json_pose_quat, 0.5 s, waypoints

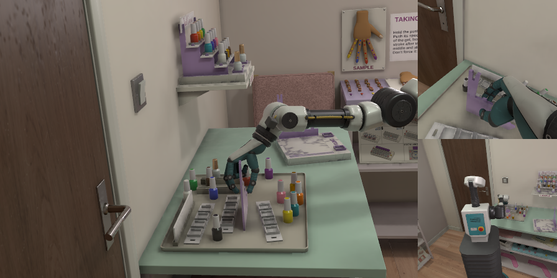R 758 -194 106, 11 36 -93, 96 -29 0, 21, tips 15 29 124, 24 64 126, 6 64 126, -10 41 66, -21 39 59. Base. Camera 1047 1102 691, -15 -94 -31, -98 19 -8
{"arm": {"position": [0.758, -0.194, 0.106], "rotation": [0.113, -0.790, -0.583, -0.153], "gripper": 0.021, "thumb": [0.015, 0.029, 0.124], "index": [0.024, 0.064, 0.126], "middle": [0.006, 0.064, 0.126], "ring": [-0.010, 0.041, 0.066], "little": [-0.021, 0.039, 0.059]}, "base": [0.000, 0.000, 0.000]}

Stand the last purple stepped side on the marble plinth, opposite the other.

{"arm": {"position": [0.758, -0.193, 0.106], "gripper": 0.002, "thumb": [0.015, 0.037, 0.124], "index": [0.024, 0.052, 0.125], "middle": [0.006, 0.053, 0.125], "ring": [-0.010, 0.040, 0.065]}}
